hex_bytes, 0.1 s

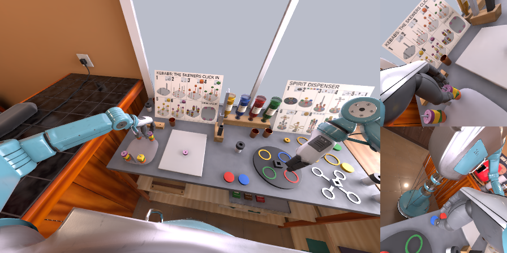R 356 419 185, 0 100 0, -89 0 -46, 10, tips 15 29 124, 16 65 125, 6 44 74. L -219 539 429, 0 100 0, -43 0 -90, 20, tips 16 -28 125, 22 -63 126, 4 -64 125. Base. Head 9 49. Camera 621, 0 75 66, 100 0 0

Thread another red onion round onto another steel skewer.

800800800800800800E458008008008008008008008008008017FF806800800800F0F7FF83080A8007E48067FE7F0806800800800800800
